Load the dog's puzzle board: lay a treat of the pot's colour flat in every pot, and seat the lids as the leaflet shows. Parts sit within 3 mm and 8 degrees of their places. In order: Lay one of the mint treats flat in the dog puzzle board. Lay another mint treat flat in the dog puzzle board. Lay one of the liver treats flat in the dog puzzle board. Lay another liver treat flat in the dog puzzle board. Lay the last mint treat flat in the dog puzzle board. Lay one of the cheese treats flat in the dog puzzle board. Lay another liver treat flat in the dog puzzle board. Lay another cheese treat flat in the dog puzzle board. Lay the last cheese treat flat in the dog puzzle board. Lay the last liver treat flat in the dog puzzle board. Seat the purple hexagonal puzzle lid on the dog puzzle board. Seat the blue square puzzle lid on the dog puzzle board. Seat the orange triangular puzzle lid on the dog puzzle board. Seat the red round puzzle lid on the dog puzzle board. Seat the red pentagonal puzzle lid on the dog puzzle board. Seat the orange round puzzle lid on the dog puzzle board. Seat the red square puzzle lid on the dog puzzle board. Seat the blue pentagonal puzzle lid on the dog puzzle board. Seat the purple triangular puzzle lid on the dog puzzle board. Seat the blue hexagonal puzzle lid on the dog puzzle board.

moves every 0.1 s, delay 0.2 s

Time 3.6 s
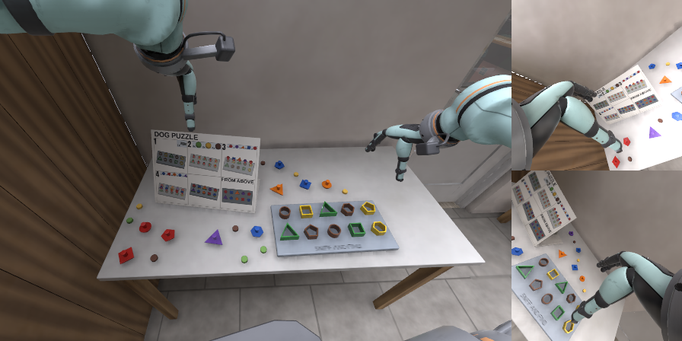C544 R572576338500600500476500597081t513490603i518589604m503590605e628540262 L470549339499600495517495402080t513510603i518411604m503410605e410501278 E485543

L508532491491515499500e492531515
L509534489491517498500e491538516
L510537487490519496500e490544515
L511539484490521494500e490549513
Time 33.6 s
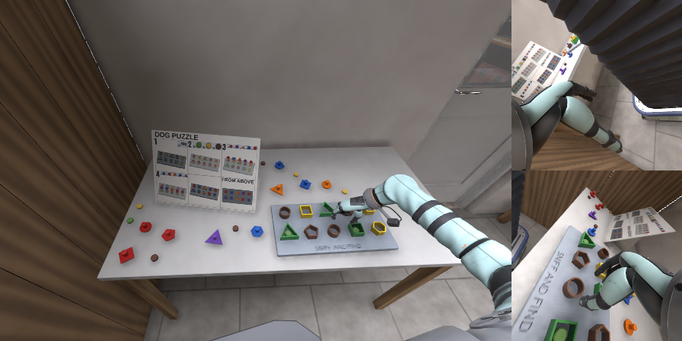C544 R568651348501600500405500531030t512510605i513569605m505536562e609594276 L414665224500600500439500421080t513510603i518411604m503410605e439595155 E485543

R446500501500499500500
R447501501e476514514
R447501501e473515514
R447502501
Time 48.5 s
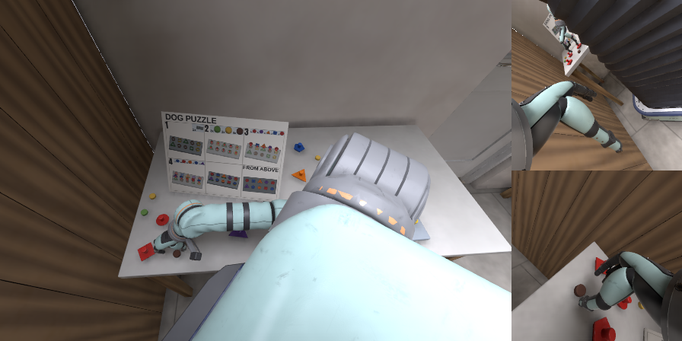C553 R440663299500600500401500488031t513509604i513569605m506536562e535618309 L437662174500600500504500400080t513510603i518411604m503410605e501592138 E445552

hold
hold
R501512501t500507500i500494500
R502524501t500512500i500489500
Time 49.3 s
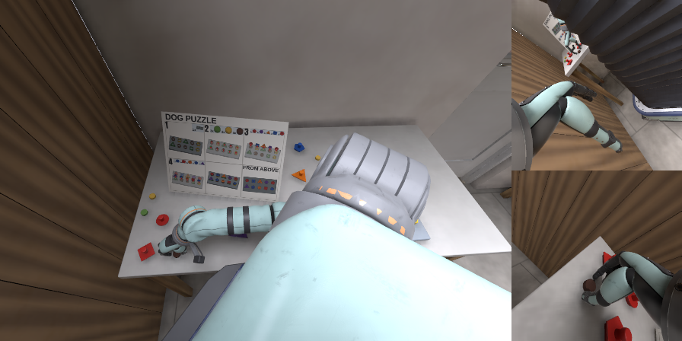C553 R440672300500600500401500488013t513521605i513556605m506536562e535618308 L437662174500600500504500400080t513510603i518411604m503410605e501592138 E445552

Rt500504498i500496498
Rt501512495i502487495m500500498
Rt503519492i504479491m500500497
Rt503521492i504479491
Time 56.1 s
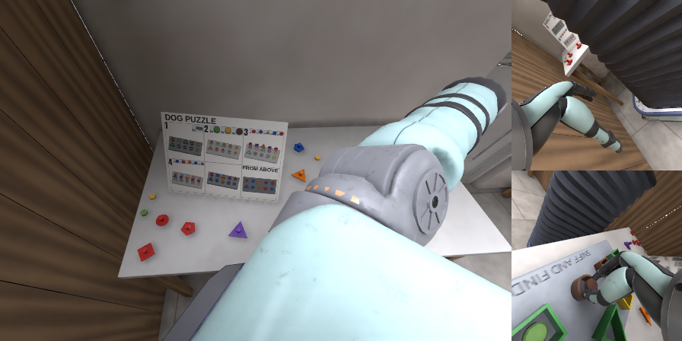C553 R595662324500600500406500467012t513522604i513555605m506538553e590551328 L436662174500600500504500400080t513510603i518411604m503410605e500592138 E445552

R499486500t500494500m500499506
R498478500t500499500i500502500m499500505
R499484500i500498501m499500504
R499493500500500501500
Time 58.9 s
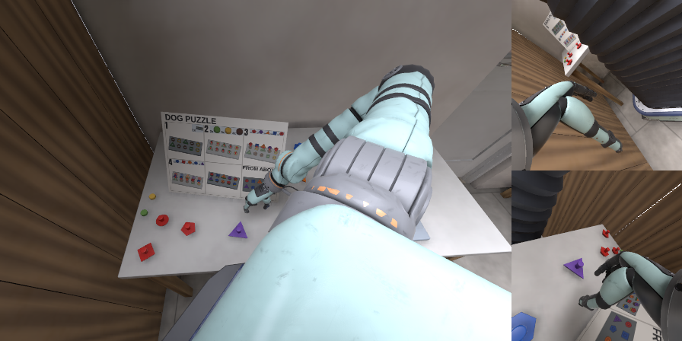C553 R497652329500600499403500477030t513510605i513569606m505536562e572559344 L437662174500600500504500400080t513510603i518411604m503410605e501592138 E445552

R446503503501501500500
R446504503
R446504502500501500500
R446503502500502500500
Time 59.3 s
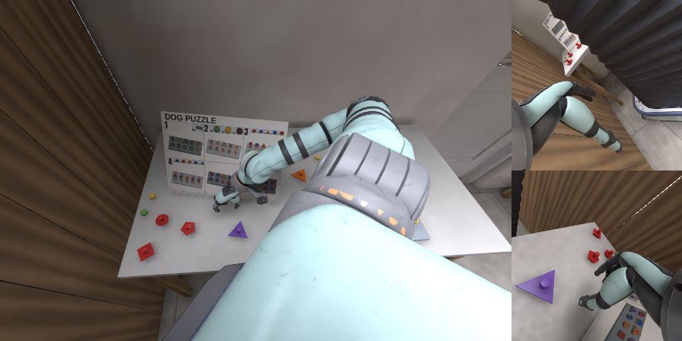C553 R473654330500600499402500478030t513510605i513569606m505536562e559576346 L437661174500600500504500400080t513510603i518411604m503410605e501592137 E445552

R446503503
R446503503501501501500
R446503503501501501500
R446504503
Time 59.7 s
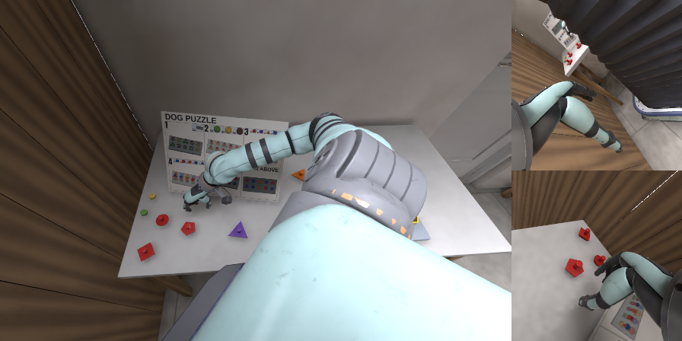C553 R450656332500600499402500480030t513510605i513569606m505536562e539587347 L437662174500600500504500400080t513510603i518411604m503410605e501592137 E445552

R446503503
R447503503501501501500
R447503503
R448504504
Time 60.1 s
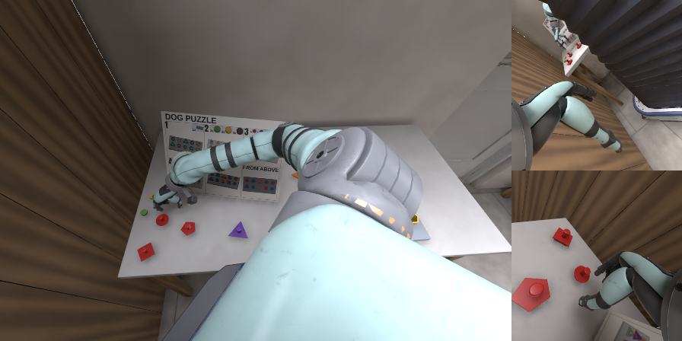C553 R426658333500600499402500481030t513510605i513569606m505536562e517592344 L437662174500600500504500400080t513510603i518411604m503410605e501592137 E445552

R455505504501502500500
R465506504
R479507504501501501500
R492506504
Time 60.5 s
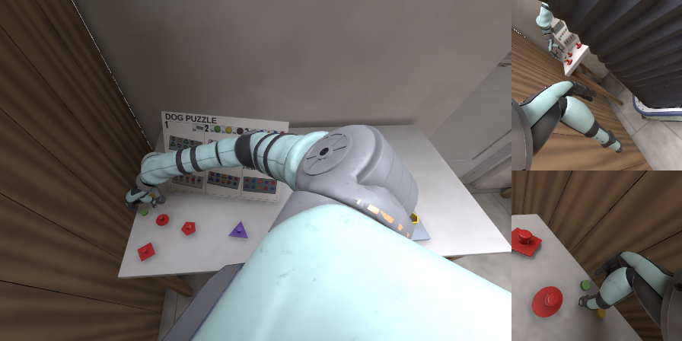C553 R406661334501600499402501482030t513510605i513569606m505536562e496592336 L437662174500600500504500400080t513510603i518411604m503410605e501592138 E445552

R499503503
hold
hold
hold
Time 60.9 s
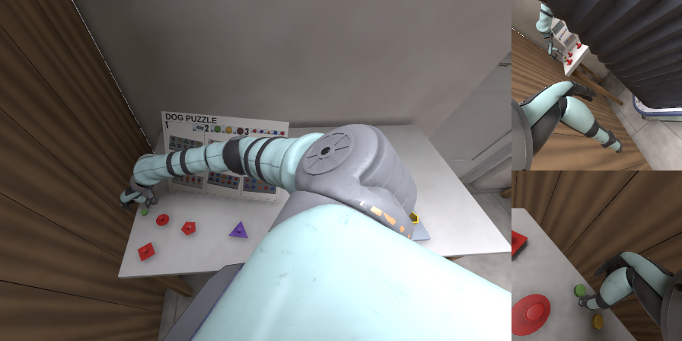C553 R404663335500600500402500482030t513510605i513569606m505536562e493592334 L437662174500600500504500400080t513510603i518411604m503410605e501592137 E445552

hold
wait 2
R502499500
hold
R501499500
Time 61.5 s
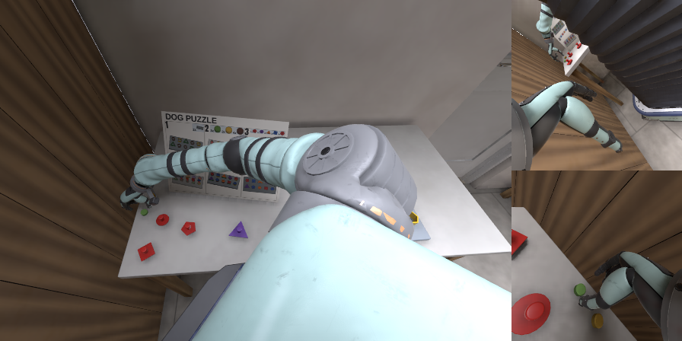C553 R404663335500600500402500482030t513510605i513569606m505536562e494592334 L437662174500600500504500400080t513510603i518411604m503410605e501592138 E445552

hold
hold
R500511500t500506500i500495500
R499523500t500511500i500490500
R500520500t500512500i500488500
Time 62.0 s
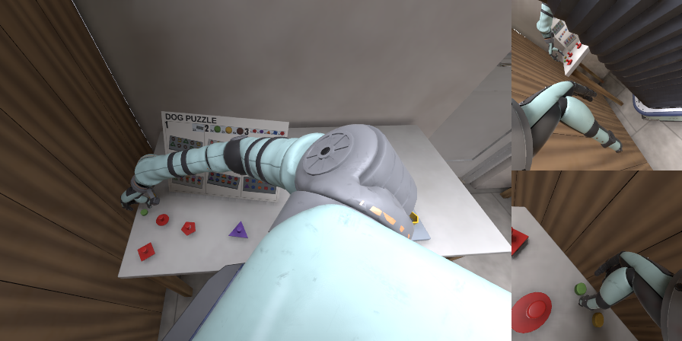C553 R404664336500600500402500482030t513510605i513569606m505536562e493593333 L437662174500600500504500400080t513510603i518411604m503410605e501592137 E445552

R500511500500500500500t500512500i500487500
R500505500t500511500i501487500
R500501500t500503499i500495499
Rt501511496i502489496m500500499
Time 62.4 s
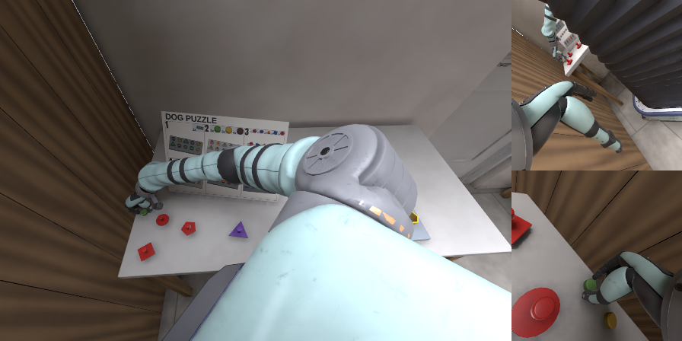C553 R404672335500600499402500482011t513523605i513556606m505536562e489595328 L437662174500600500504500400080t513510603i518411604m503410605e501592138 E445552

Rt502519493i503481492m500500497
Rt503523491i504478491
Rm500500497
R501497500t502523492i502478491m500500497
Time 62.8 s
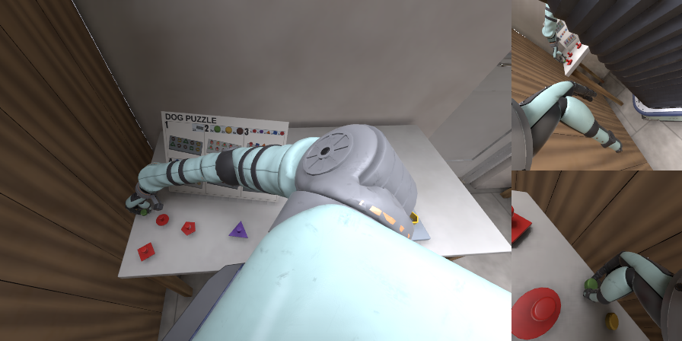C553 R404672335500600500402500482009t513524604i513554605m505536560e489595328 L437662174500600500504500400080t513510603i518411604m503410605e501592138 E445552

R501487500500502500500i497477490
R501473500500503500500t507518494i495480491m500500497
R506462500500503500500t510515495i494482492
R515457501500503500500t512517494i496480491m501500498
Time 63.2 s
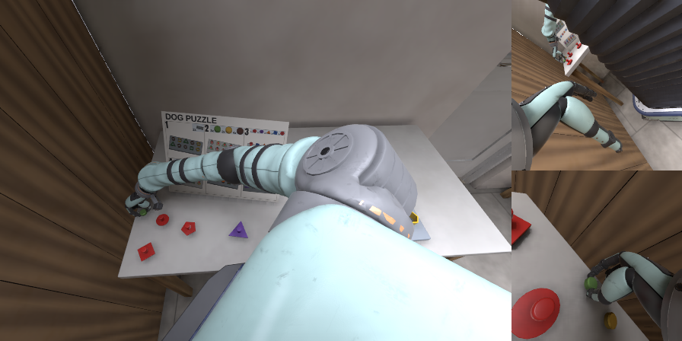C553 R404668335500600500401500484005t507527603i521552606m505536557e493593332 L437662174500600500504500400080t513510603i518411604m503410605e501592138 E445552

R530462501499503500500t511520492i498478490m501500498
R544471501499502500500t507523491m500501498
R552481501499501500500
R555489500499501500500t499523492i504480492
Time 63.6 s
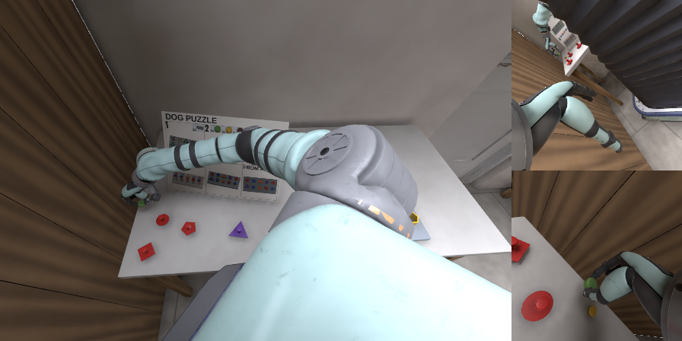C553 R413652336500600500401500489008t517524604i512553605m506537554e510589344 L437662174500600500504500400080t513510603i518411604m503410605e501592137 E445552

R556496500
R556500500499501499500
R556502500t497522492i502478491
R556504499
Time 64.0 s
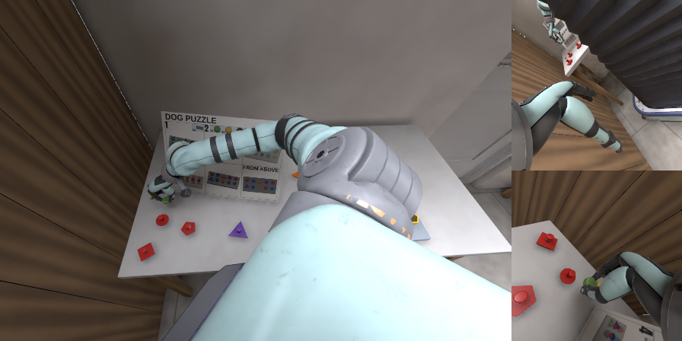C553 R436648336499600500400499491008t519525604i515553605m505537553e533585348 L437662174500600500504500400080t513510603i518411604m503410605e501592137 E445552

R555504499
R555505500500499499500
R556505500
R556505500499498500500t504522492i500477490
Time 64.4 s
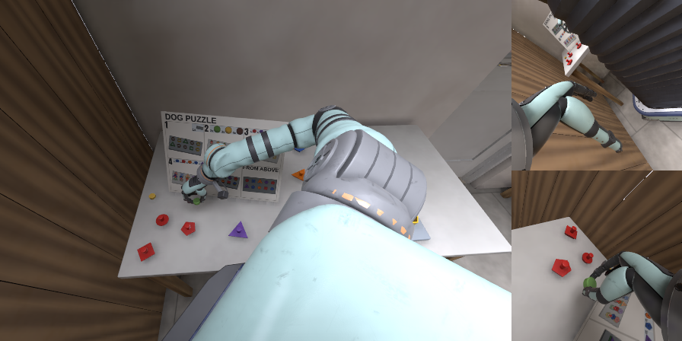C553 R461650335499600500400499491008t514525604i517554606m505537553e553578348 L437662174500600500504500400080t513510603i518411604m503410605e501592137 E445552

R555504501
R554504501500498499500
R554504501500498499500t502523491i504479491
R554503501500497499500
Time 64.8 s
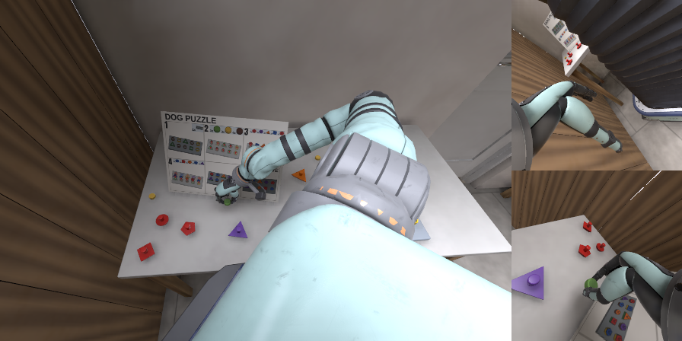C553 R485652335499600500401499489009t517524605i512553605m505537553e568564345 L437662174500600500504500400080t513510603i518411604m503410605e501592137 E445552

R554503502500497499500
R554502503499497500500t499523491
R554501503499497500500
R554501504500497499500
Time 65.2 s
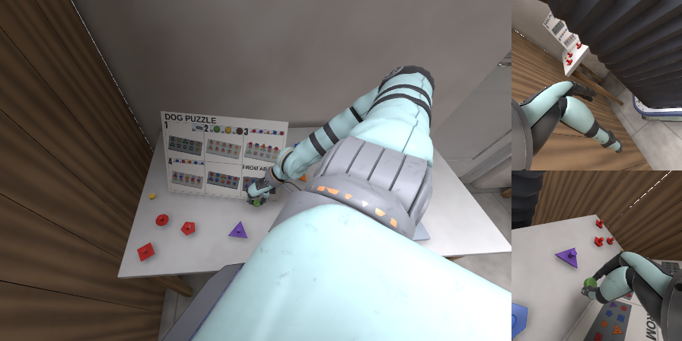C553 R510654336500600500401500485008t517525604i513554605m505537553e574549344 L437662174500600500504500400080t513510603i518411604m503410605e501592138 E445552

R554501504500496499500
R554500504500495500500t498522492i504478491
R554499505500496500500
R554498506500496499500
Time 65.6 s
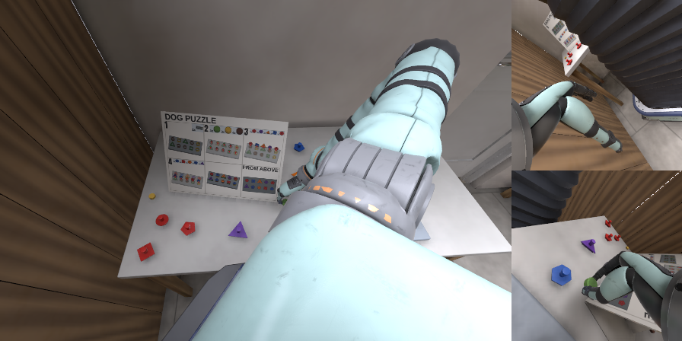C553 R534655337499600500402499479008t517525604i513554605m505537553e575540342 L437662174500600500504500400080t513510603i518411604m503410605e501592137 E445552

R554498506500495499500
R553498507500495499500
R552498508500495500500
R553498508500495500500
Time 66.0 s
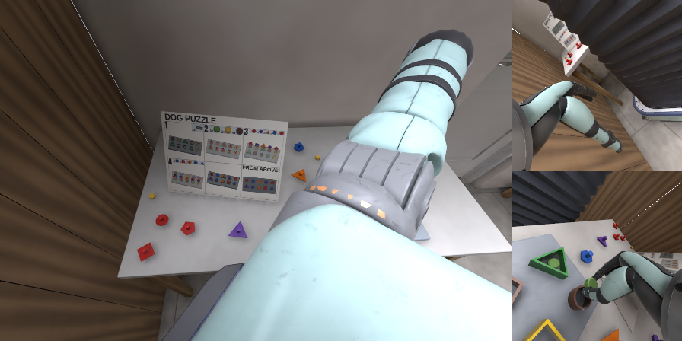C553 R558654340499600500404499472008t515525604i513554605m505537553e577539341 L437661174500600500504500400080t513510603i518411604m503410605e500592137 E445552

R553499509500494499500
R551501510500494499500
R543506509500494499500
R532510507500495499500
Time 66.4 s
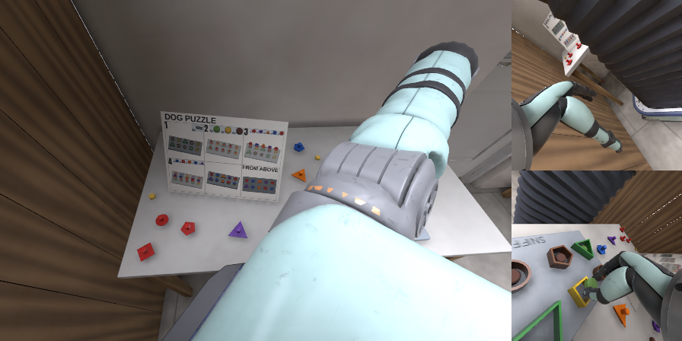C553 R582654344499600499407499464008t514525604i513554605m505537553e581545338 L437661174500600500504500400080t513510603i518411604m503410605e500592137 E445552

R516510504501497499500
R503509501
R498508500
R498506500
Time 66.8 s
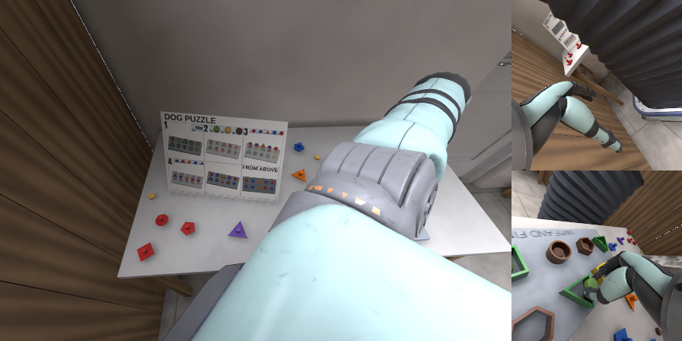C553 R594658346500600499409499458008t514525604i513554605m505537553e583554335 L436661174500600500504500400080t513510603i518411604m503410605e500592137 E445552

hold
hold
hold
hold
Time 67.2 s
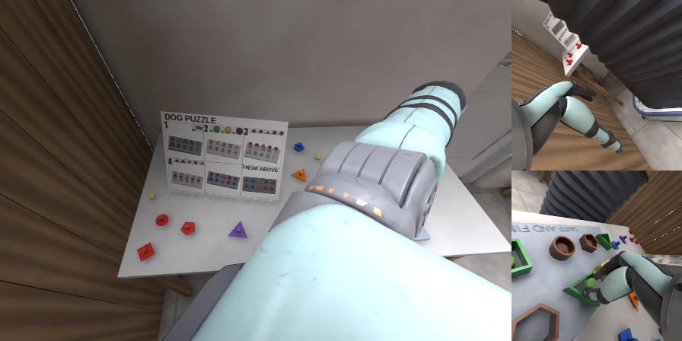C553 R594661346500600500409500458008t514525604i513554605m505537553e584556335 L436661174500600500504500400080t513510603i518411604m503410605e500592137 E445552

Rt500522492i504477491
hold
hold
hold
hold
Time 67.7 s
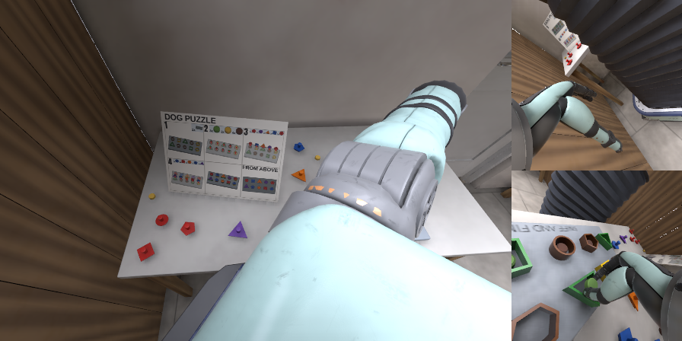C553 R594661346500600500409500458008t513525604i513554605m505537553e583556335 L437661174500600500504500400080t513510603i518411604m503410605e500592137 E445552

R497498500
hold
hold
hold
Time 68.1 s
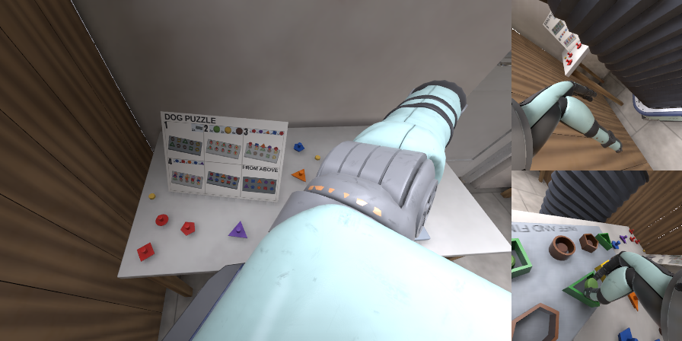C553 R594661346500600500409500458008t513525604i513554605m505537553e583556335 L436661174500600500504500400080t513510603i518411604m503410605e500592137 E445552

R498500500t500512496i502488496
Rt501500500i500499500
R499500500t500499500i500501500
Rt500499500i500502500
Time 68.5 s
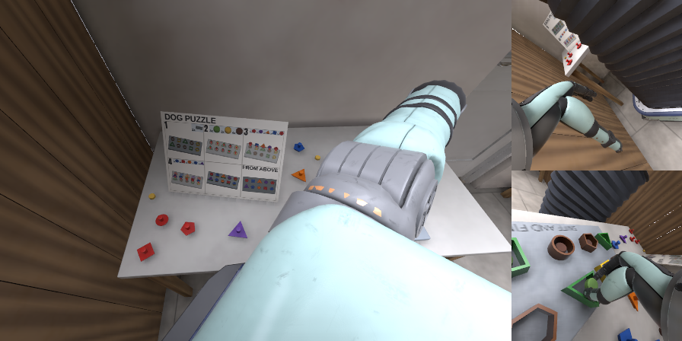C553 R593661346500600500409500458010t513524604i513554605m505537553e583556335 L437661174500600500504500400080t513510603i518411604m503410605e500592137 E445552

Rt500498500i500502500
Rt500497500i500503500
R499498500t500491500i500509500m500500502
R499495500t499489500i500510500m500500505
R499486500
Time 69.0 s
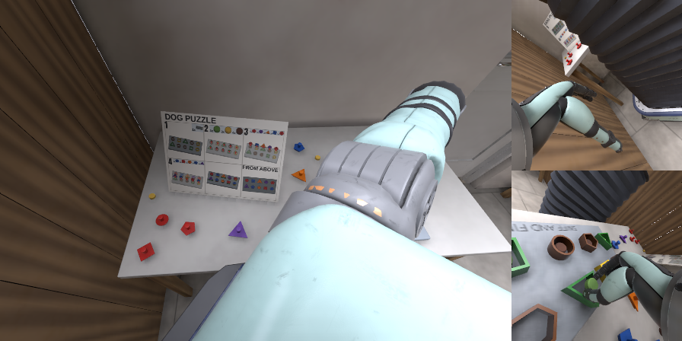C553 R594661346500600500409500458012t513523604i513557605m505537553e583556335 L437661174500600500504500400080t513510603i518411604m503410605e500592138 E445552

R499478500t500498500i500501500m500500505
R498483500m500500504
Rt500502500i500498500m500499504
hold
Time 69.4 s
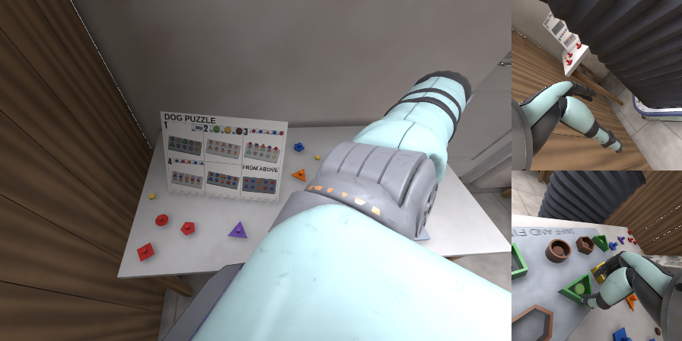C553 R594655346500600500409500458025t512514604i513565605m505537559e583550336 L436661174500600500504500400080t513510603i518411604m503410605e500592137 E445552

hold
hold
R489489500500503500500t500497500i500503500
R477481500500506500500t500495500i500505500
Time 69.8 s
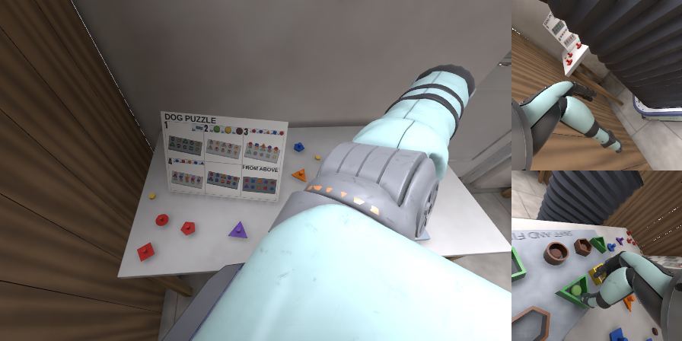C553 R593655346500600500409500458022t513515604i513564605m505536562e583550336 L437661174500600500504500400080t513510603i518411604m503410605e500592137 E445552

R463482500500506500500t500495500
R452488501500506500500
R447492502500506501500
R446495501500506501500
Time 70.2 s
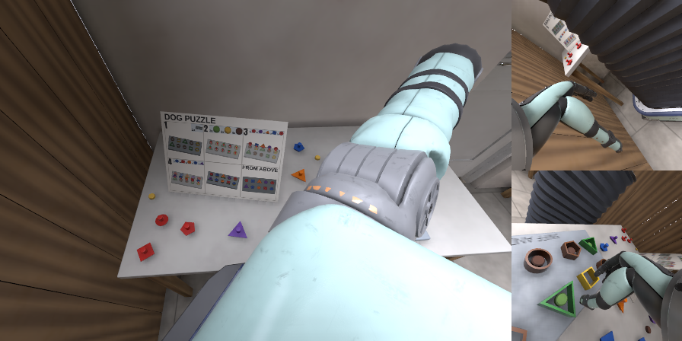C553 R582649347500600500406501466029t512511604i513568605m505536562e578538340 L436661174500600500504500400080t513510603i518411604m503410605e500592137 E445552

R446498501499506500500
R446499501499506500500
R446499501500505501500
R446499501500505501500
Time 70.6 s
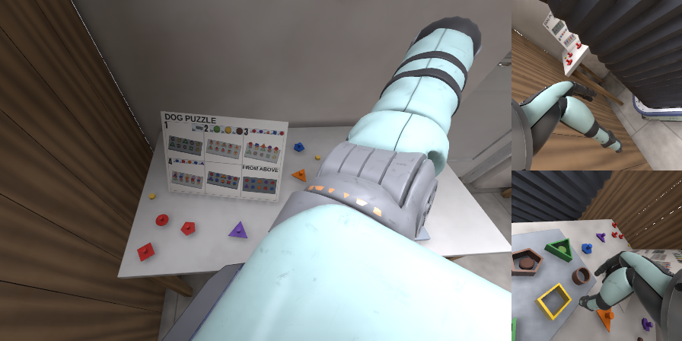C553 R559648347501600500403500474030t512510604i513568605m505536562e574534342 L437661174500600500504500400080t513510603i518411604m503410605e501592137 E445552

R446500501500505500500
R446501500500505500500
R446502500500504500500
R446502501500504500500
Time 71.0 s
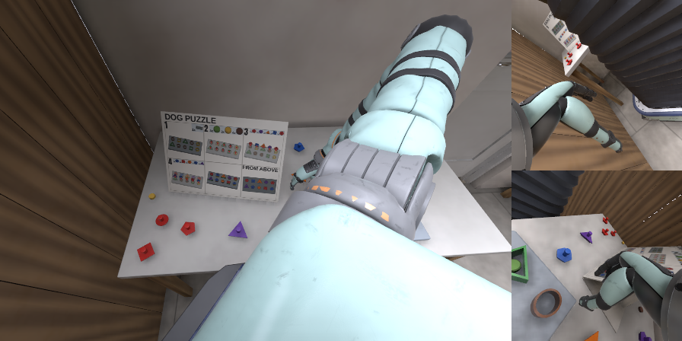C553 R535649348500600500402500482030t512510604i513568605m505536562e573536344 L437661174500600500504500400080t513510603i518411604m503410605e501592138 E445552

R446502501500505501500
R446502501500505501500
R446503500500505500500
R446503500501504500500
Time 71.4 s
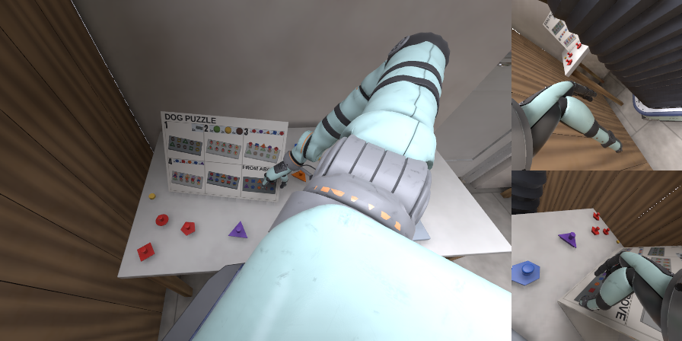C553 R512651348500600500401500489030t512510604i513568605m505536562e568545347 L437661174500600500504500400080t513510603i518411604m503410605e501592137 E445552

R446502501501504500500
R446502501500505500500
R446503500500505500500
R447503500500505501500e469523507
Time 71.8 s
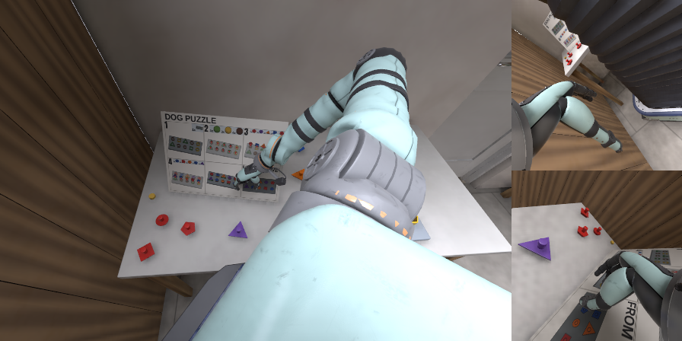C553 R489653349500600500400500496030t512510604i513568605m505536562e555553354 L437661174500600500504500400080t513510603i518411604m503410605e501592137 E445552

R447503500501505501500e469524504
R446503500501505500500e465523503
R447503500500505500500
R447503500500505500500
